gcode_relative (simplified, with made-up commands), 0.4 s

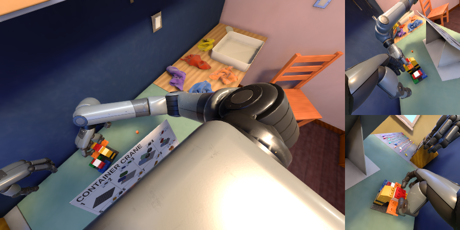R 479 119 133, -3 0 -100, -24 97 1, 16, tips 17 24 108, 26 67 109, 6 45 64, -14 43 57. L 424 276 249, -2 -2 -100, -38 92 -1, 50, tips 17 -13 124, 27 -80 124, 6 -80 125, -13 -40 67. Base. Camera 101 -44 737, 38 -34 -86, -66 -75 0

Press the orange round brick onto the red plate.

T1 G91 G1 X0.4 Y-0.2 Z21.8 A0.0 B0.0 C0.0 S35.2
T1 M100 (thumb) -0.1 -11.8 4.9
T1 M100 (index) 1.3 14.0 4.0
T1 M100 (middle) 0.0 -0.6 7.3
T1 M100 (ring) 0.0 -1.7 6.4
T2 G91 G1 X0.0 Y0.0 Z0.0 A0.0 B0.0 C0.0 S50.5
